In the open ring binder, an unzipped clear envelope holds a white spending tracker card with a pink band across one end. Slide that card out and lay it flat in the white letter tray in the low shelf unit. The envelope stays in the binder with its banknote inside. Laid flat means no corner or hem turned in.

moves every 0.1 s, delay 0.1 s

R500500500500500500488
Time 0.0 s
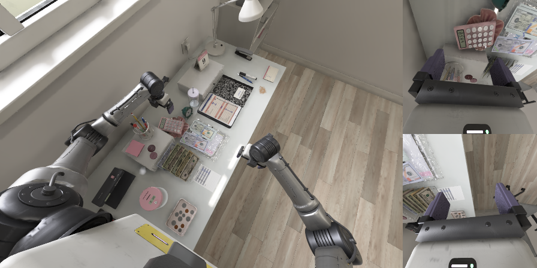C569 R555670285500600500588500453094e597631215 L449670355500600500588500453094e395630294

R499500498500499499500 L503499497500501500500
R498500495501497498477 L509498493501503500500
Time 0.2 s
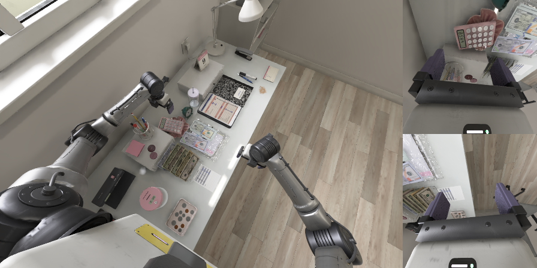C569 R555671285500600500588500453094e597631215 L449670355500600500588500452094e395630294

R497501490502494496500 L518497486503506501500
R495502484502492494465 L527495479504509501500
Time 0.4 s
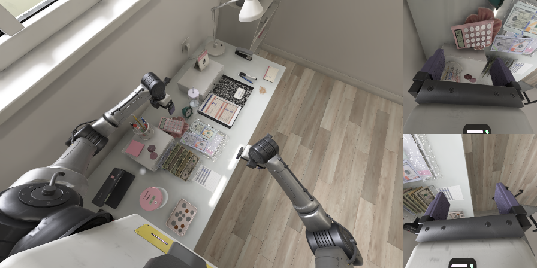C569 R555670284502600501589499455094e597631214 L452669353500600501587501450094e395630293

R493502479503489492500 L536493473505512501500
R491502477504487490460 L540492469506514502500
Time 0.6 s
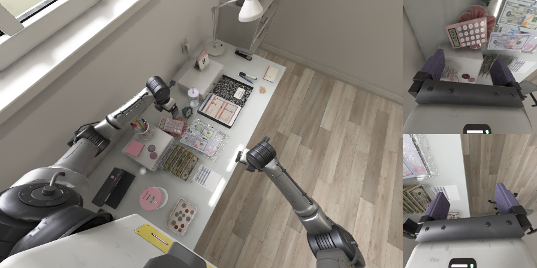C569 R554671280507600503592495461094e598631213 L458668348499600505582503444094e396631293

R491502476504486490460 L542492467506514502500
R491502475504486490460 L542492467506514502500
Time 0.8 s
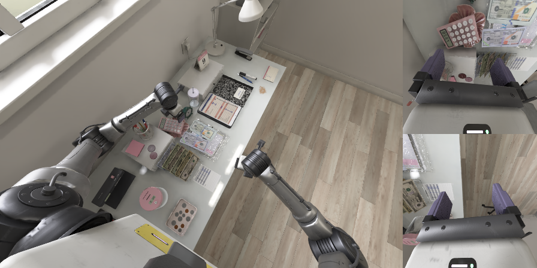C569 R552671275514599508595489471079e599631210 L467666341498600510576508435094e399633293

R491501475504486489462 L538494465505514502500
R490501476504486489460 L533497461505514501500
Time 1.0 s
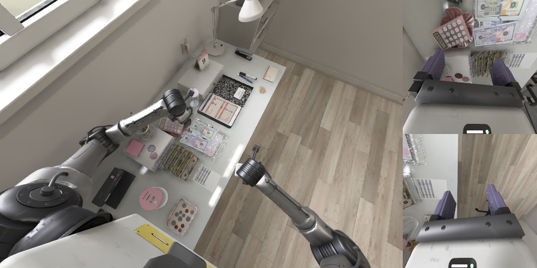C569 R550672269521597513596482480061e600631208 L476664334498599514568512428094e403635293

R490502476504486490468 L527500456506514501500
R490502475504486490466 L522503452506514501500
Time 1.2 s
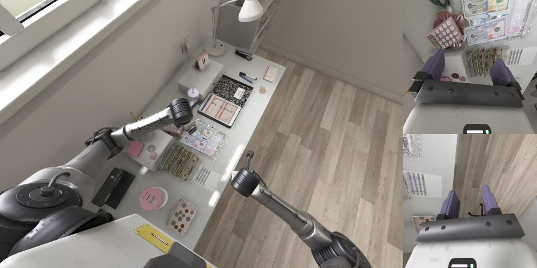C569 R548672264527595518596475490043e600631206 L483664325499598519561516422094e407637292

R490502475504486490500e502500496 L520504450505514502500
R490502476504486490470 L518505449505514502500
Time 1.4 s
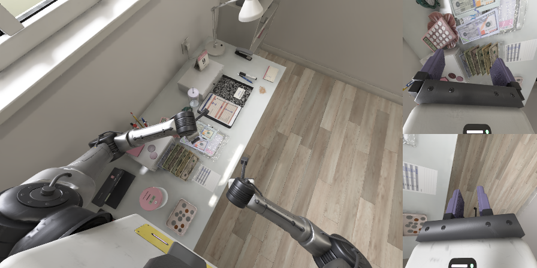C569 R546672259532592524595468499025e600632205 L487664314500597523552520417094e409639290

R490501477504486489500 L518505449505513502500
R490501475504486489500 L517505449505513501500
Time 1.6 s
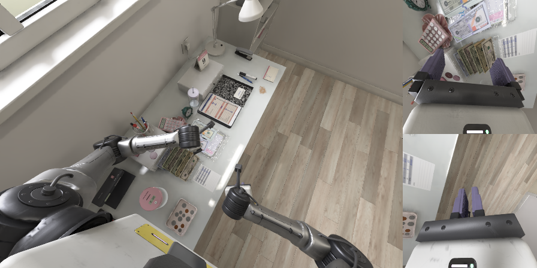C569 R544672254535588531592461508007e601632204 L491665303501596527543524413094e411642287

R490501477503487490500 L516504452505513501500
R492501480503489491500 L515504456505512501500
